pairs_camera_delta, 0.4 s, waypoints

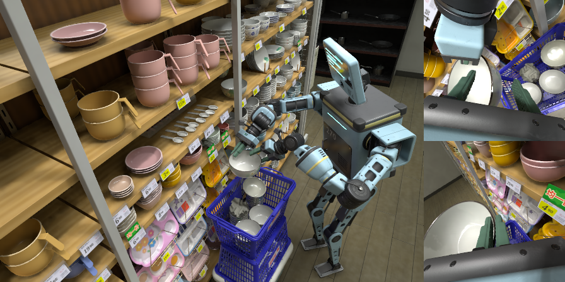R 110 62 1418, -64 76 -4, -52 -40 75, 7. L 219 76 1398, -65 34 68, 75 45 49, 70. Camera 2113, -7 -80 -59

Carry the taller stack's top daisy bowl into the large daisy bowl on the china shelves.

R: position x=+0 y=-1 z=-1 rotation rx=-0.1 ry=+0.0 rz=-0.3 grip=-6 | L: position x=+1 y=+1 z=+8 rotation rx=-9.1 ry=-29.0 rz=+3.2
